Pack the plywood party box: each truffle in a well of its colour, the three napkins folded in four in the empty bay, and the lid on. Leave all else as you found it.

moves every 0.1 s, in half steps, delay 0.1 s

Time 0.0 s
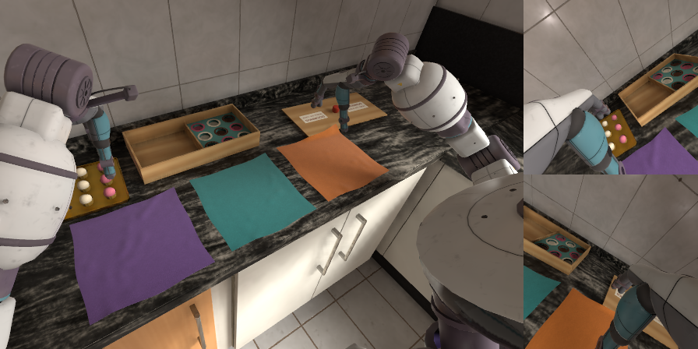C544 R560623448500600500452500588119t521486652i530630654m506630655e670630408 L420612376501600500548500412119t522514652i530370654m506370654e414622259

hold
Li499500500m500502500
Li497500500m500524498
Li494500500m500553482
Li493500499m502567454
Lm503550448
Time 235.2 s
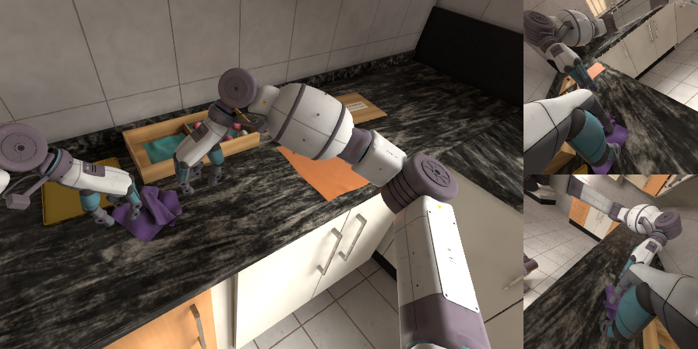C544 R471634375500600500415499447022t521529653i522587654m509554593e592613360 L429645355500600500408500460014t522467653i523419655m509445593e360616249

L529548513t499500500i500501500m500500501
L518546509i500501500
L509536506t501494499i501506499m500500498
L507526505t500500501i500498500m499500500e503506504
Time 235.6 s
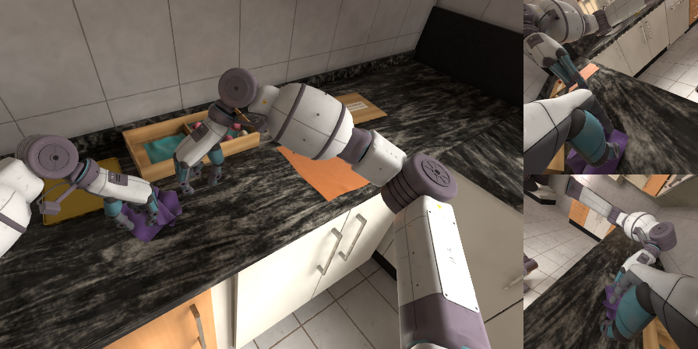C544 R471634375500600500415499447022t521529653i522587654m509554593e592613360 L436654358500600500406500465012t521466653i523421655m509445593e363621254

L504512501t500499500i499500500
L502504500i499495501m500500501
hold
hold
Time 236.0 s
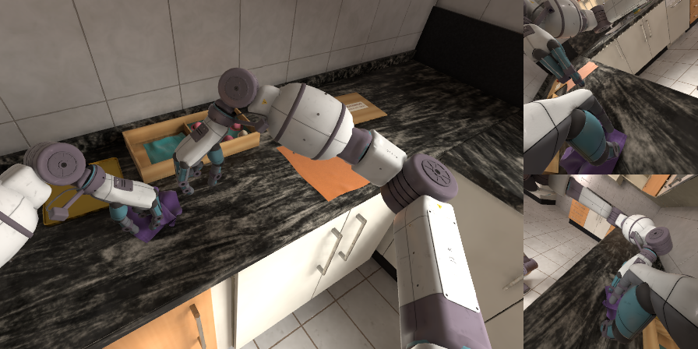C544 R471634375500600500415499447022t521529653i522587654m509554593e592613360 L437658359500600500406500465011t521464653i523421655m508445593e363622254

L498510502
L498518502
L498522502
L496520503
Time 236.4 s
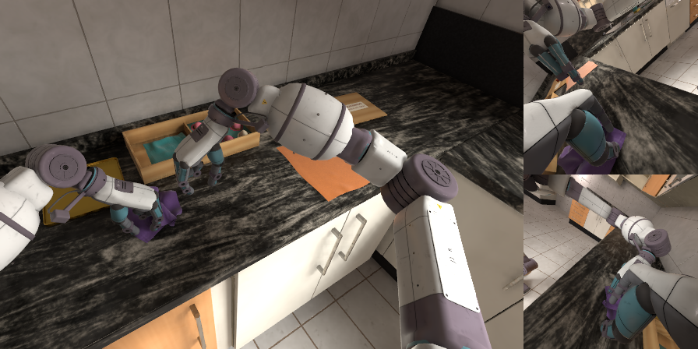C544 R470634375500600500415499447022t521529653i522587654m509554593e592613360 L437660359500600500406500465011t521464653i523420655m509445593e363623254

L498514502
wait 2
Lt500500501
Li500501500
Lt500496500i500504500
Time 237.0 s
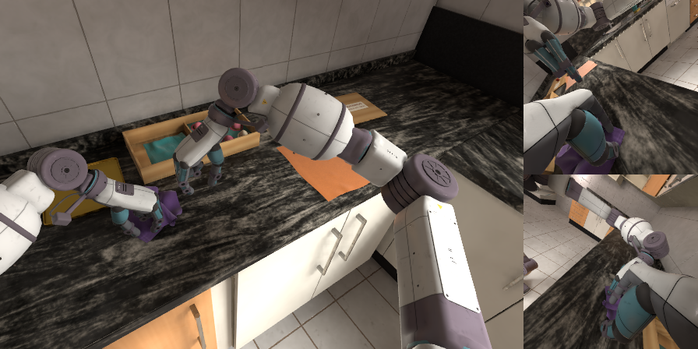C544 R471634375500600500415499447022t521529653i522587655m509554593e592613360 L437662359500600500406500465011t521464653i523420655m509445593e363625254

Lt500495500
Lt500495500i501505500
Lt500496500i501506500
Lt500496500i501506500
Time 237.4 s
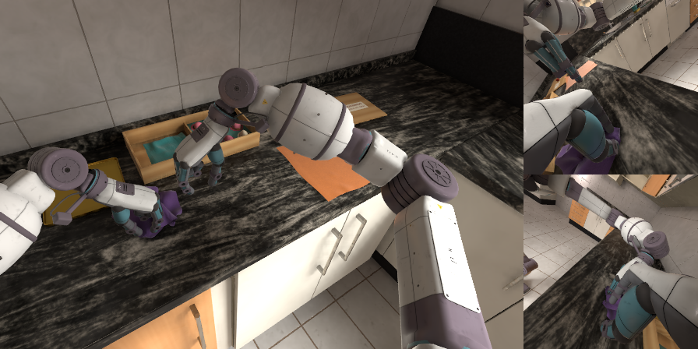C544 R471634375500600500415499447022t521529653i522587655m509554593e592613360 L437662360500600500406500465005t522459653i523423655m509445593e363624254

Lt500495500i501507500
Li501509499
Lt500495500i501510499
Lt499495500i501510499
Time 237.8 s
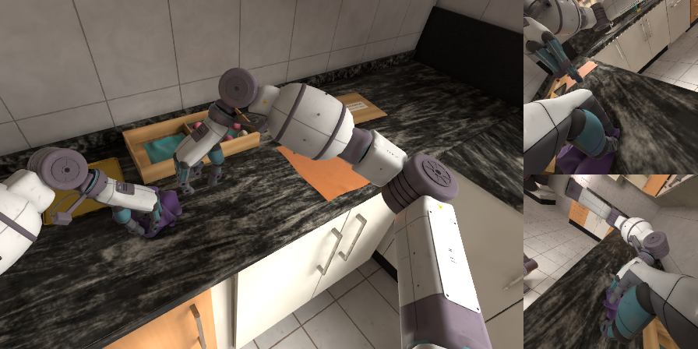C544 R471634375500600500415499447022t521529653i522587654m509554593e592613360 L437662360500600501406501465000t522455653i524427656m509445593e363625254

Li501509499
Lt500495500i502509498
Lt500495500i501508498
Lt500495499i501508498
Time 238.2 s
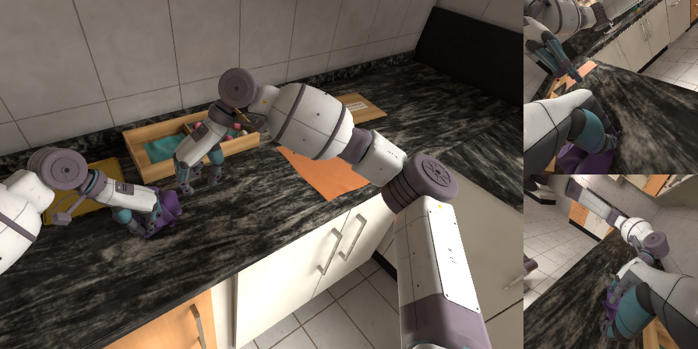C544 R471634375500600500415499447022t521529653i522587654m509554593e592613360 L437662360500600500406500465000t521451654i525432656m509445593e363625254

Lt501488496i502515495m500500497
Lt503482493i504522492m500501496
Lt502480492i504524491
Lt502480492m500500496
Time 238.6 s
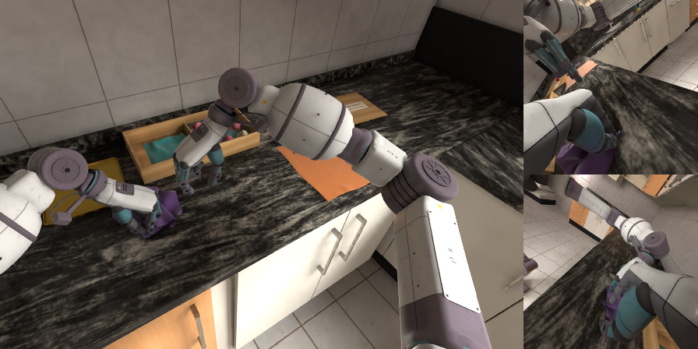C544 R471634375500600500415499447022t521529653i522587654m509554593e592613360 L437662360500600500406500465000t521451654i526432656m509446590e363624254

Lm500500496
Lt503483494m500500496
Li497513494m500500496
Lm500500496
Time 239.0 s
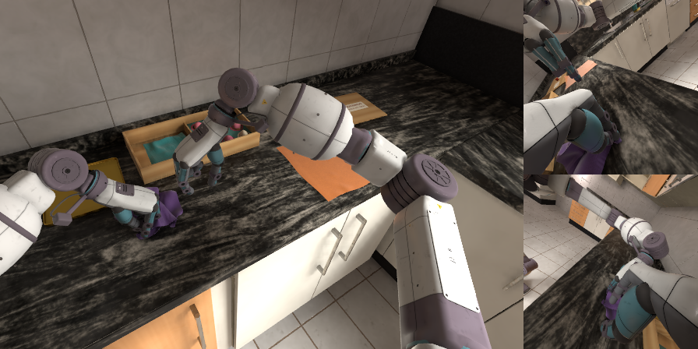C544 R470634375500600500415499447022t521529653i522587654m509554593e592613360 L436663360500600500406500465000t517442650i532444653m509446585e363625254

Lm500500496
Li494508496m500500496
Lm500499497
Li496509495
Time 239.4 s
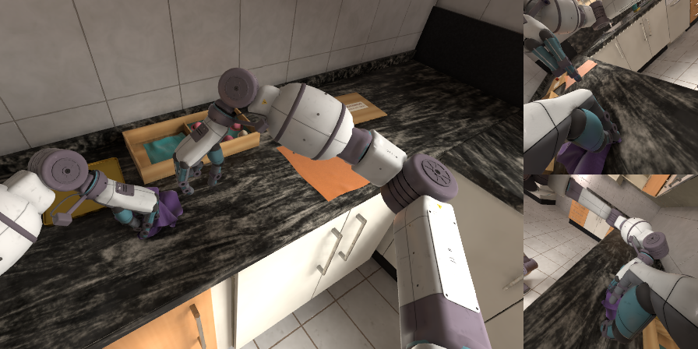C544 R470634375500600500415499447022t521529653i522587654m509554593e592613360 L436663360500600500406500465000t515440649i530445652m509445581e363625254

Li502512495m500499498
Li502511495
hold
hold
hold
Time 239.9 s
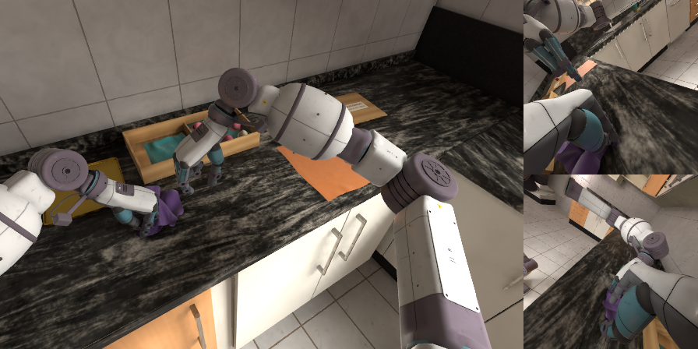C544 R470634375500600500415499447022t521529653i522587654m509554593e592613360 L436663360500600500406500465000t514440649i529446652m508444579e363625254

hold
L497488495
L494476489
L493470487
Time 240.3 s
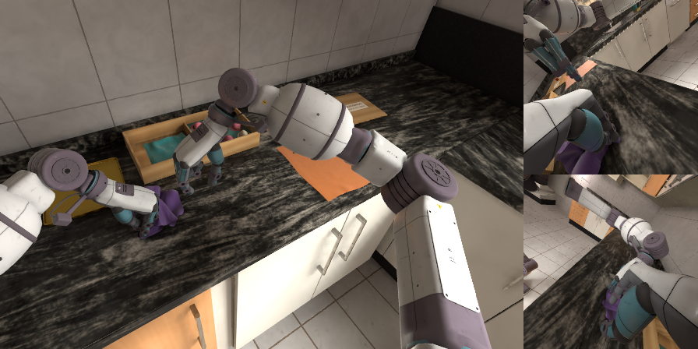C544 R470634375500600499415499447022t521529653i522587654m509554593e592613360 L436662359500600500406500465000t514440649i529446652m508444579e363624254

L496472489
L498484492e497488496
L500496498e497488496
Lt507508504i496489504m500501503e500496500
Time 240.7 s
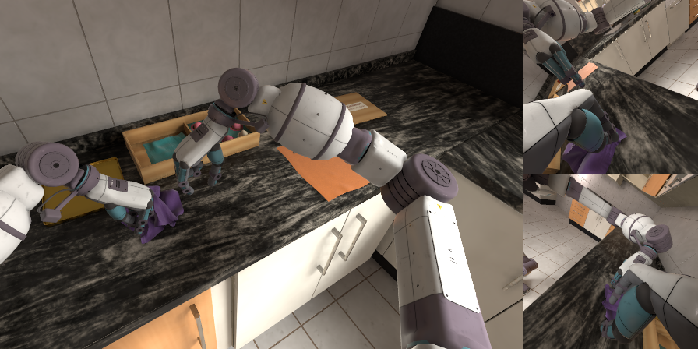C544 R470634375500600500415499447022t521529653i522587654m509554593e592613360 L435656357500600500406500465000t514440649i529446652m508444579e362622252

L498500500m500502507
Lm500502509
Lm500501509
Lt508506502m500500507
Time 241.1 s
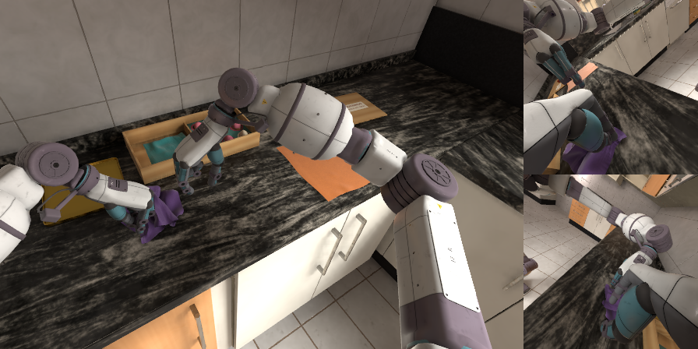C544 R470634375500600499415499447022t521529653i522587654m509554593e592613360 L435656357500600500406500465000t512442651i527443653m508446584e362621252

Lt508507502i500492503m500500505
Lt507507502
Lm500500502
Lt507503501i501494502m500500499
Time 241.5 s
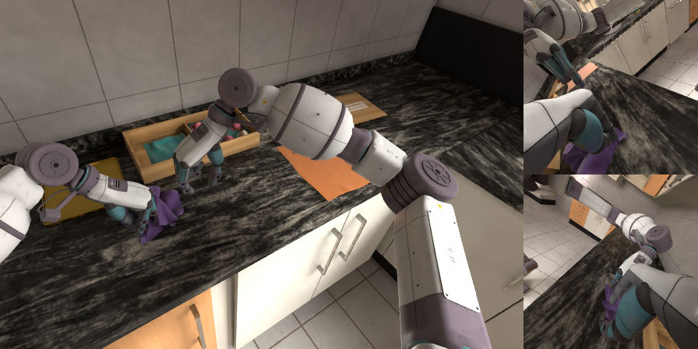C544 R470634375500600499415499447022t521529653i522587654m509554593e592613360 L435657357500600500406500465000t512443650i527443653m508446592e362621252

Lt506504501m500500497
L505504507m500500496
L511510514t505505502i501493503m500500496
L511518514m500500497
L508522509t504505502
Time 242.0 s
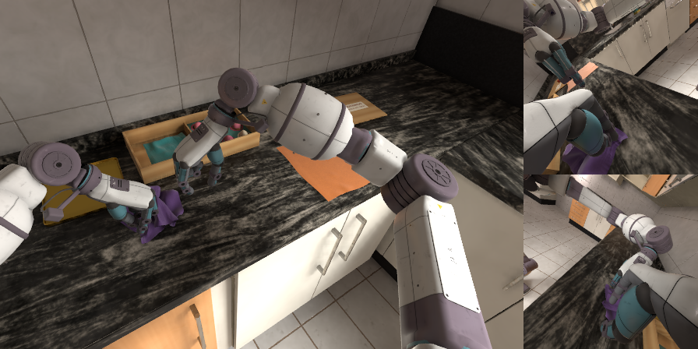C544 R470634375500600500415499447022t521529653i522587655m509554593e592613360 L436657358500600500406500465000t513443649i529443652m508446588e363622253

L503524505i501494502m500500498
L500522502
L500514502t504500500i501503499
L500506500t505492498i501511496
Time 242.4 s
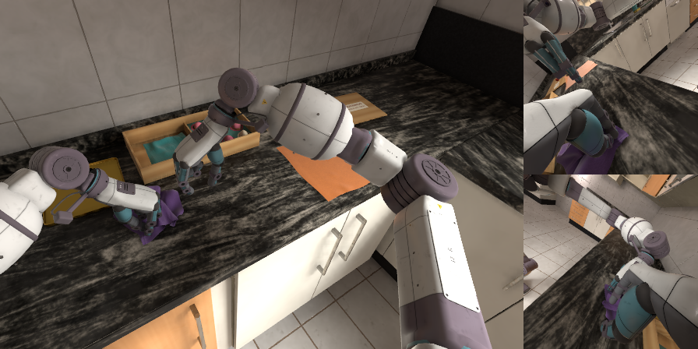C544 R470634375500600500415499447022t521529653i522587654m509554593e592613360 L437662360500600500406500465000t515446650i530438655m508446586e364624254

Lt506485495i501516493m500499498
Lm500500496
Lt505488497
Li496505497m500500496
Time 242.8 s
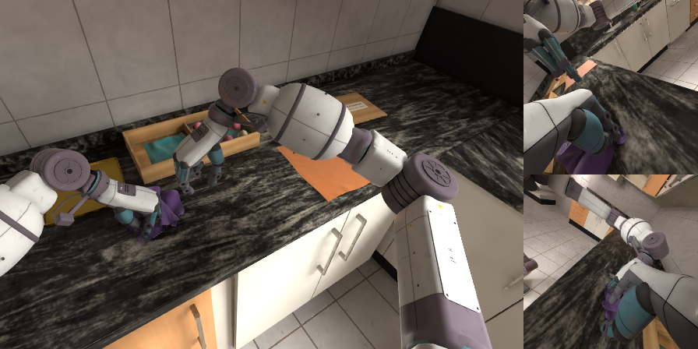C544 R471634375500600500415499447022t521529653i522587654m509554593e592613360 L437663360500600500406500465000t517439648i533448651m508445583e364625254

hold
L497500495500498500500t505493498i496506498m500499497
L493502485500496500500i497507497
L489500474500492500500t506493498i497509496
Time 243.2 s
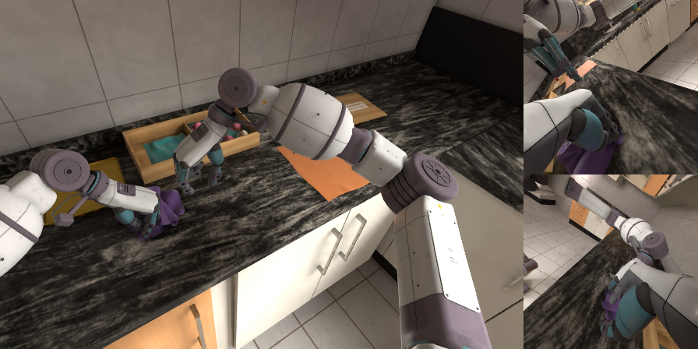C544 R471634375500600499415499447022t521529653i522587654m509554593e592613360 L437663359500600500406500465000t517437649i532446651m508444580e363625254

L487502466500488500500e478494460
L484502462500486500500e474492450
L484502462500486500500
L483502465500486500500
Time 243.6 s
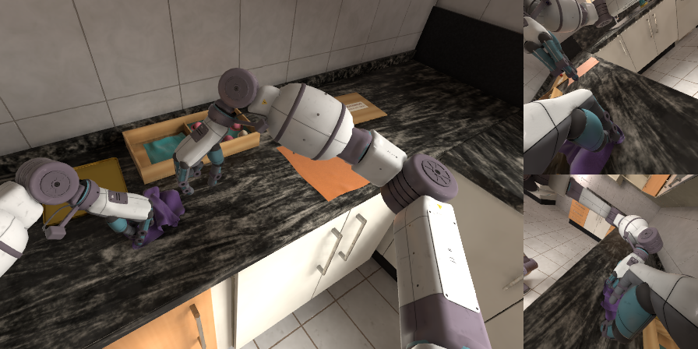C544 R470634375500600499415499447022t521529653i522587654m509554593e592613360 L434663353499600500410500457000t517438649i532446652m508444579e359624246

L483502465500486500500
L484502462500486500500
L484502462500488498500
L484502462500488498500
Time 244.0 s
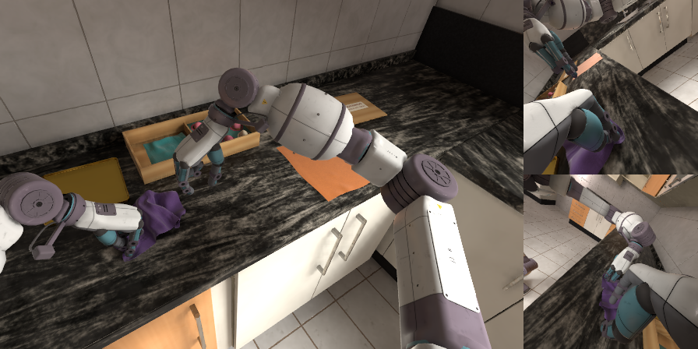C544 R471634375499600499415499447022t521529653i522587654m509554593e592613360 L431663345499600501415500448000t517438649i532446652m508444579e355623236

L482502463500486500500e484490452
L484502462500486500500
L484502462498486500500
L486502468498488500500
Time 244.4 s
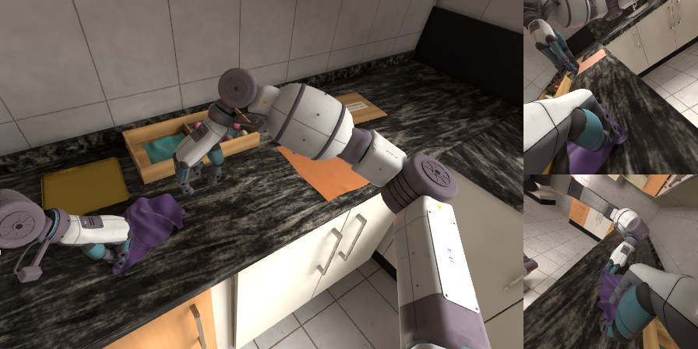C544 R471634375500600499415499447022t521529653i522587654m509554593e592613360 L427663337499600501420500440000t517438649i532446652m508444579e351622225

L489502474500490500500
L492502479500494498500
L493502485500496500500
L495502493500496500500
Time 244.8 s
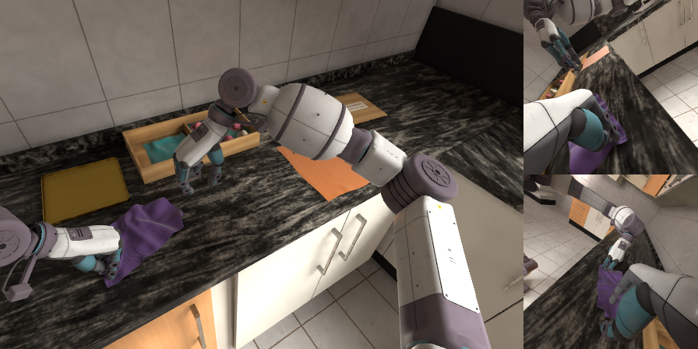C544 R471634375500600499415499447022t521529653i522587654m509554593e592613360 L425663331500600500425500434000t517438649i532446652m508444579e349622217

hold
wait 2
L500502500
L498502498
L493502493
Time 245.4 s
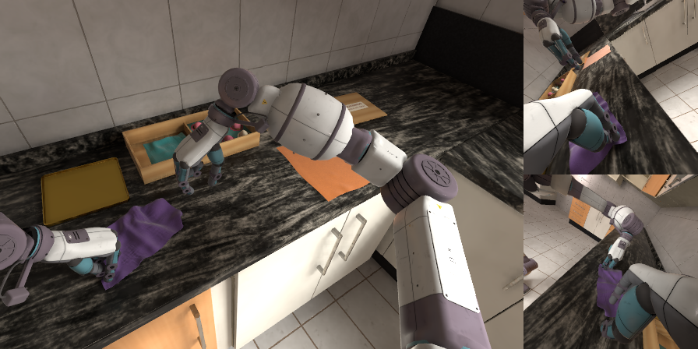C544 R471634375500600500415499447022t521529653i522587654m509554593e592613360 L424663330500600501426500433000t517438649i532446652m508444579e349622216

L487502486
L480502482
L475502478
L475502476
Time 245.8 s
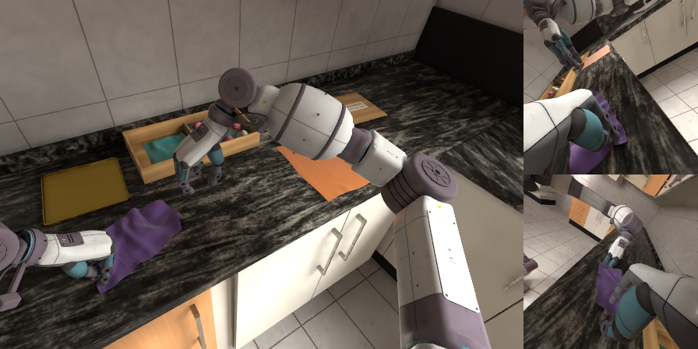C544 R471634375500600499415499447022t521529653i522587654m509554593e592613360 L422663327500600501426500433000t517438649i532446652m508444579e349622213

L475502476e495494464
L475502476
L475502478
L480502480
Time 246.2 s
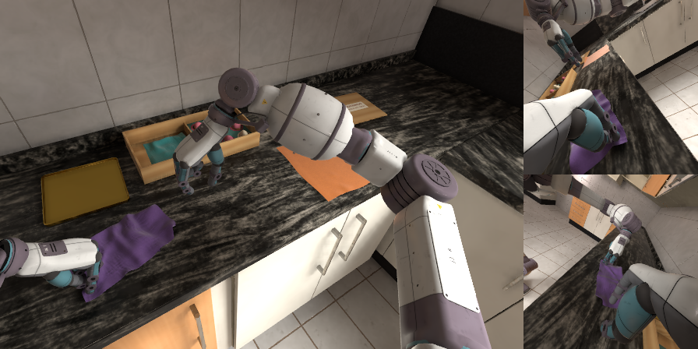C544 R471634375499600499415499447022t521529653i522587654m509554593e592613360 L416663322500600501426500433000t517438649i532446652m508444579e348621205

L482502483
L487502488
L493502493
hold
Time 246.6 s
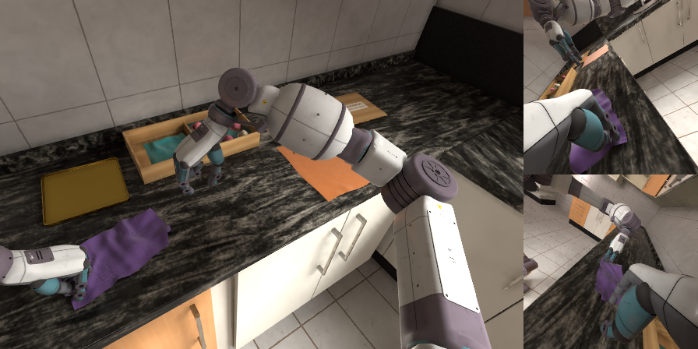C544 R471634375500600499415499447022t521529653i522587654m509554593e592613360 L413663319500600501426500433000t517438649i532446652m508444579e347621200

L498502500
hold
hold
R493506493500496500500 L500500500t506496499i496507497m500501500
R484512483500490500500 L502498500t506509502i495495501m500502504
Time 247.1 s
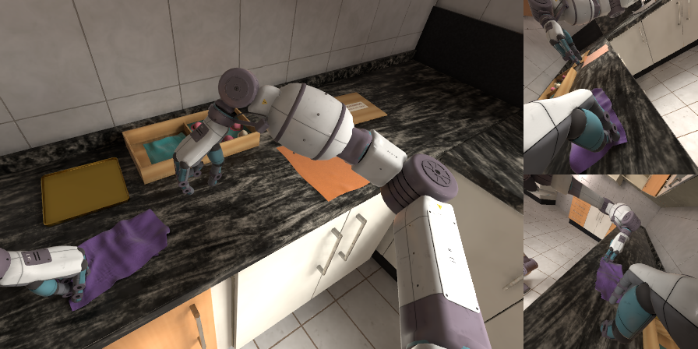C544 R471634375500600500415499447022t521529653i522587654m509554593e592613360 L412663318500600500426500433000t517438649i532446652m508444579e347621200

R474520473500486500500 L502496502t506524504i493477503m500504507
R467524468500482500500 L500492502500498500500t506526504i496471504m500501512
R464528464500480500500 L500490500t505528504i496472504
R464528462500482500500 L502490500500498500500t507522503i496476502m500498507
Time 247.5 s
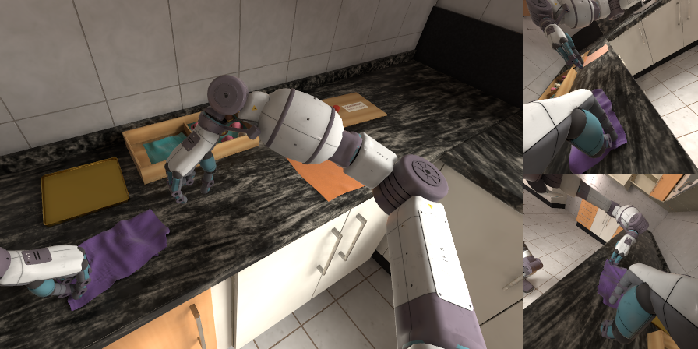C544 R466638370500600500421499439022t521529653i522587655m509554593e587615361 L412662318500600500426500432000t514450650i526437652m508447586e347621200

R466528462500482500500 L502492500500498500500
R466526464500480500500 L502492500500498500500i499495500
R464528464500486500500 L504492497500498500500
R464528464500492500500 L504494497500498500500
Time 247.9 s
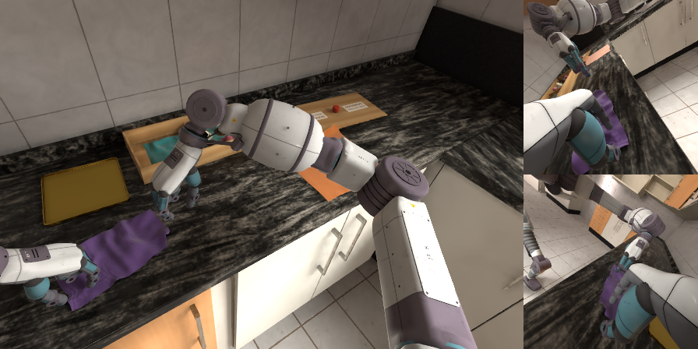C544 R458644362500600500431500428022t521529653i522587654m509554593e579618363 L413660318500600500427500431021t521471653i523413654m508445593e347620200

R466528464 L506496499
R466528464 L506496499
R464528464 L508496498
R467528466 L508496498
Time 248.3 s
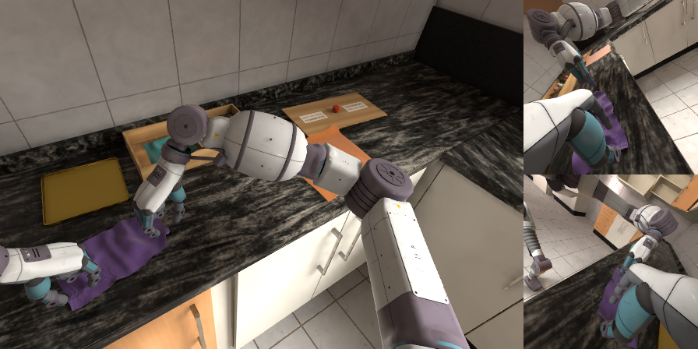C544 R450650355500600500433500426022t521529653i522587654m509554593e572621364 L414659318500600500428500430022t521472653i523413655m508445593e347620200

R469526469 L508498498
R475522474e484502501 L506498499
R480516482e486500501 L506498499
R487510486
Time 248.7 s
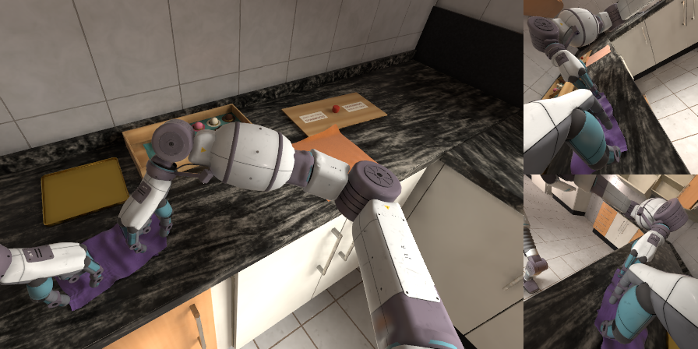C544 R444655348500600500433500426022t521529653i522587654m509554593e568622364 L415658318500600500428500430022t521472653i523413655m508445593e347620200

hold
R498502498
R500500500
hold
R500502500 L502502500
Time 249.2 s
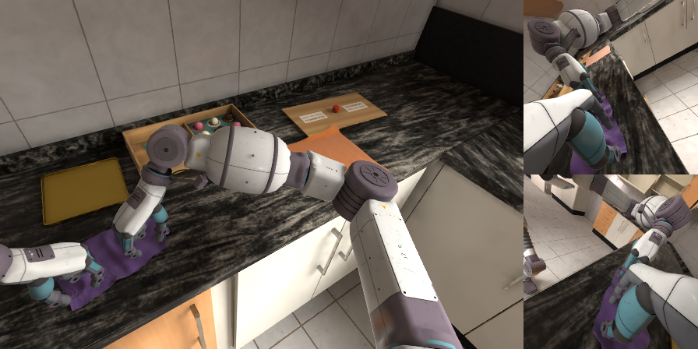C544 R442657346500600500433500426022t521529653i522587654m509554593e566623364 L416658317500600500428500431022t521472653i523413655m508445593e347620201

R500510500 L507508503
R500518498 L510516508
R500524500 L508522509e499502506
R498522500 L505524505e501500504
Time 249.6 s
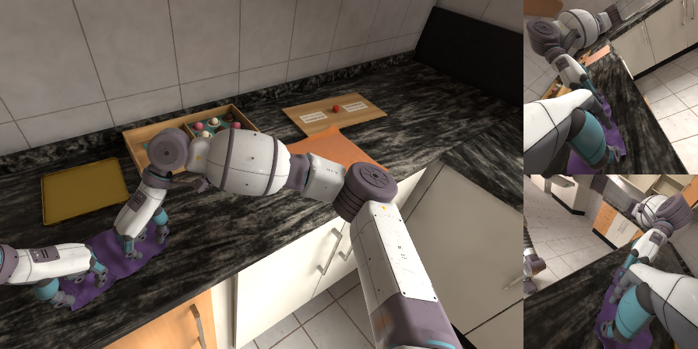C544 R442659346500600500433500426022t521529653i522587655m509554593e566624364 L417660318500600500428500431022t521472653i523413655m508445593e347620202

R500514500 L502514502
hold
hold
Rt501500500 Li500499500
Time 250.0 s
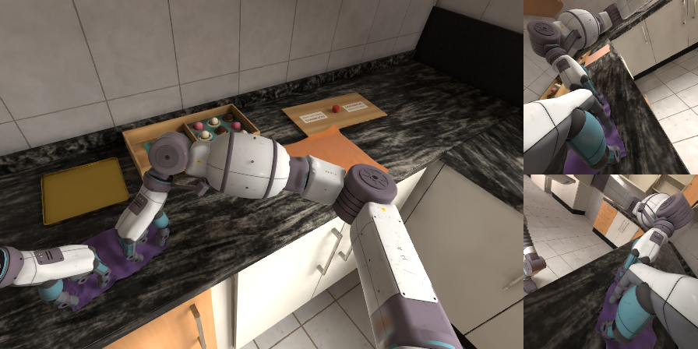C544 R442661346500600500433500426022t521528653i522587654m509554593e567625364 L418662319500600501428501430022t521472653i523414655m508445593e347620202

Rt501502500 Lt501498500i500501500
R498502498t501505500i501496500 Lt500495500i500504500
L500508502
R495504497t500505500 L500508502t500496500i500505500
Rt500504500i500496500 L500508502t501497500i501505500
R495504497t500504500i500496500 L500508502t501497500i501505500
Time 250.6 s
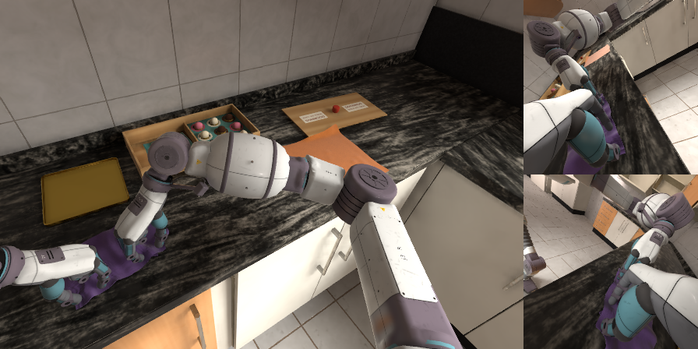C544 R442661346500600500433500426017t521532653i523584655m509554593e566625364 L418662319500600501428501430016t521467653i523416655m508445593e347620202

R495504497t500505500i500496500 L500508502i501506500
R495504497t500505500i500496500 Lt500497500i501506500
Rt500506499i500496500 L500508500t500497501i501507500
R495504497t500507499i500496500 L500508500t500497500i501508499
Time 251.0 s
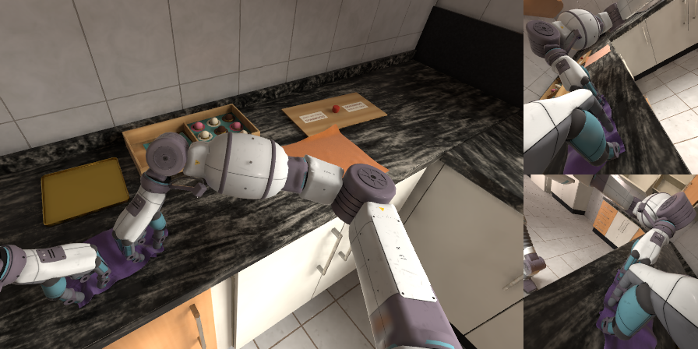C544 R441661345500600500433500426012t521534654i523580655m509554593e566625364 L418662320500600501428501430012t522464653i523419655m508445593e347621203

R495504497i500496500 L500510502t500496500i501509499
R495504497t500504500i500496500 Lt500495500i501509499
Rt500503500i500496500 L500508500
R496504499t500503500i500496500 L500510500t499496500i501509499
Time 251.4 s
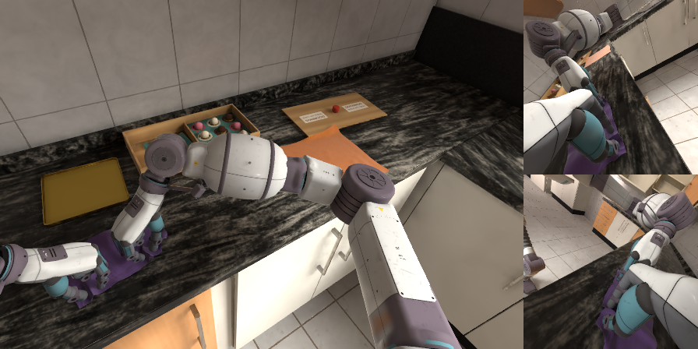C544 R440661344500600500433500426003t521541653i524575655m509554593e565625364 L419662320500600501428501430005t522460653i523424656m508445593e347621204

R495504497t500504500i501496500 L500510500t499495500i501508499
Rt500504500i501495500 L500510500t500495500i501508500
R498504498t500504500i501496500 L500510500t500495500i501509499
Rt500504500i501495500 L500510500t500495500i501509498
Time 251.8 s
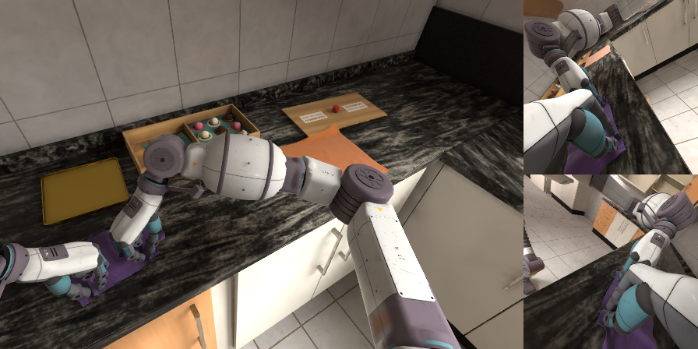C544 R440661344499600500433499426000t522545653i524571655m509554593e565625364 L419662321500600501428501430000t521455653i524428656m508445593e347621204

Rt500504500i501495500 Lt500495500i502509498
R500504500t500504500i501494499 Lt500498500i501505499
Rt500505500i501494499 Lt501492497i502512496m500500498
Rt500506500i500496499 Lt502486495i503520493m500501496
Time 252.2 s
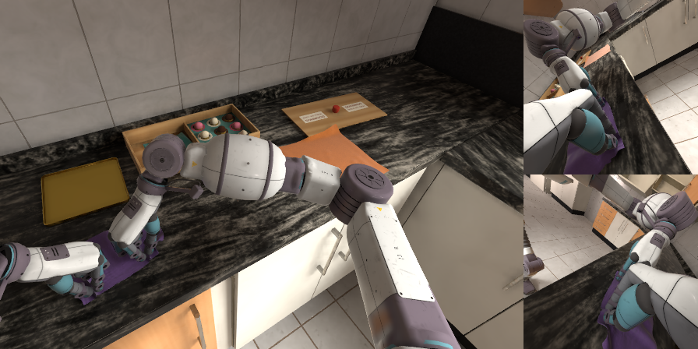C544 R440661343499600500433499426000t522547654i525567656m509554593e564625364 L419662321500600501428500430000t521452654i525432656m508445593e348621205

Rt500505498i500494498 Lt502481493i504525491
Rt501512496i502485495m500500497 Lm500500496
R500494500t502518493i504478492m500499496 L498496498m500500496
R504472499500504500500t502521493i504477492 L500474498500504500500m500500496
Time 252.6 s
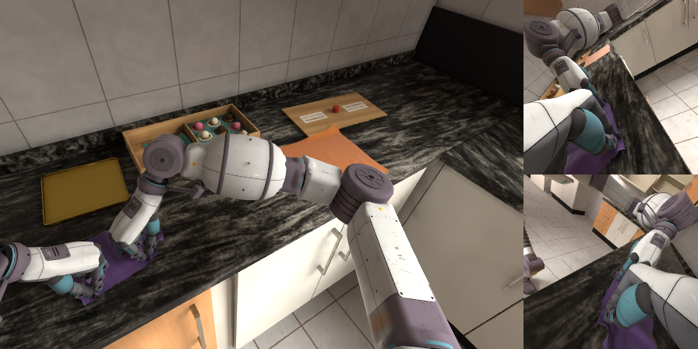C544 R440661343500600500433500426000t521548654i524568656m509554593e564625364 L419662321500600501428500431000t522453654i526434655m508446589e348621205

R505452497500510500500m500500496 L504454499500506500500m500500496
R507444496500510500500m500500496 L506444499500506500500m500500496
R510448498500510500500m500500496 L506446499500506500500m500500496
R508450498500510500500m500500496 L502448502500506500500m500500496e500476512
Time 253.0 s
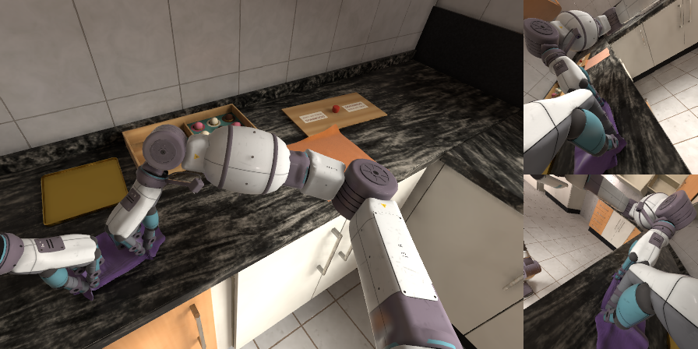C544 R441653343500600500429500429000t522548654i525567656m509554587e566621364 L420654320500600501426500433000t522453654i526435655m508446584e348618206

R506462499m500500496 L502460502498506500500
R502480500m500500496 L502480500m500499498
R500496500m500500496 L500496500m500499498
Rm500501497
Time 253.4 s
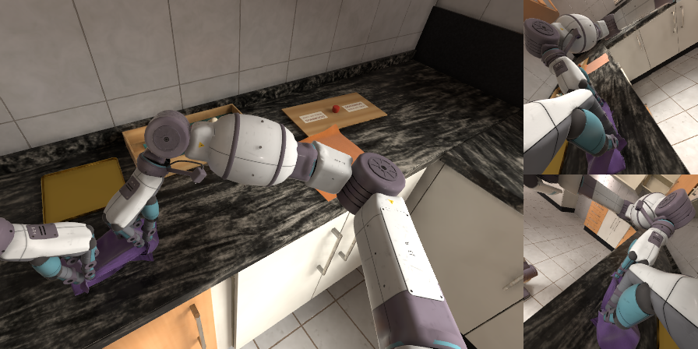C544 R442645343500600500426500432000t522548654i525567656m509554582e567617364 L421646320500600500423500436000t522453654i526435655m508445580e348615208

R500500500500502500500
R500500500m500502499
hold
hold
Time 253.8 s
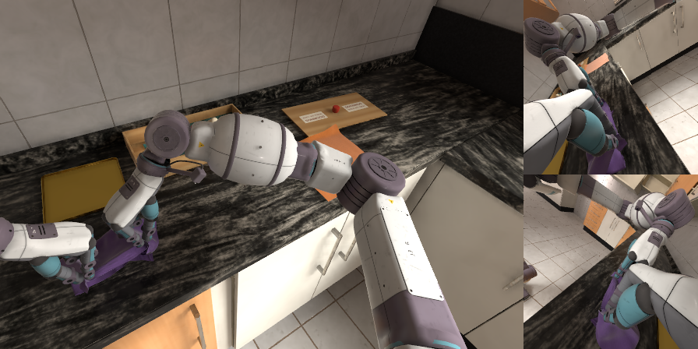C544 R442645343500600500426500433000t522548654i525567656m509555579e568617364 L420646321500600500423500436000t522453654i526435655m508445578e348615209

hold
hold
R502486500 L500486502
R504470499500502500500 L503470504500502500500
R508452498500506500500 L503454504500504500500
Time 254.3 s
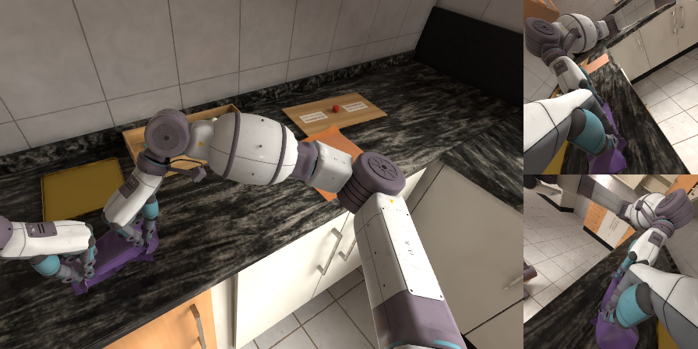C544 R442643343499600500426499433000t522548654i525567656m509556579e568617364 L420644321500600500423500436000t522453654i526435655m508445578e348615209

R510442498500508500500 L503442505500506500500
R512436498500508500500 L503434505500506500500e505472524
R512436498500506500500 L505436505500506500500e504472522
R510434498500508500500 L503436505500506500500e504474522
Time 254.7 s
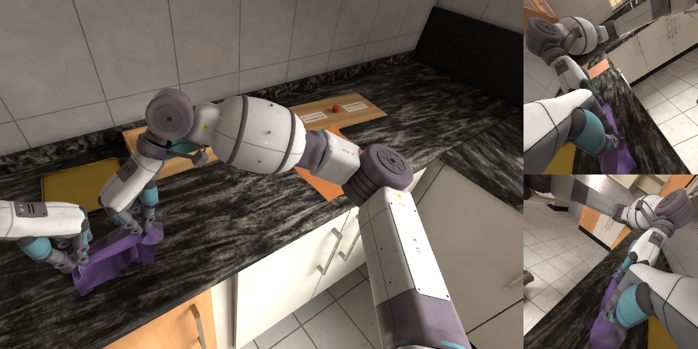C544 R444631342499600500422500437000t522548654i525567656m509556579e569611364 L421631322500600500421500439000t522453654i526435655m508445578e348611213

R510436498500508498500e505460497 L505436505500506500500e507472527
R512436498500506498500 L507434505500506500500
R513434495500506500500 L509434502
R513438493500506500500 L510440498498504500500
